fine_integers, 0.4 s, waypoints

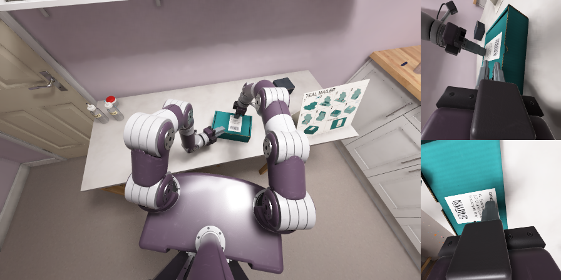R 586 -71 96, 2 14 -99, 100 -4 1, 0. L 465 9 111, 68 -68 -27, -34 4 -94, 12. Base. Camera 8 9 846, 46 7 -89, 14 -99 0
58600,-7118,9643,-22004,-21112,-1635,0,46475,870,11085,-10846,19906,-16421,1221,0,0,0

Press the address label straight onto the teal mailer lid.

56015,-6963,9286,-21998,-21109,-1657,0,46748,9570,13629,-12379,19540,-13580,1221,1,-6,-4
